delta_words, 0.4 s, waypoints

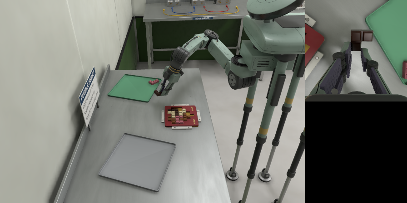R 24 793 1217, -39 92 4, -55 -27 79, 18. Base. Camera 1712, -3 58 82, 100 5 0

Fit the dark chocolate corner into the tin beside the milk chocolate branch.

R right 82 down 4 near 101 tipnear 12 cw 21 tipright 8 close 2 B500500500
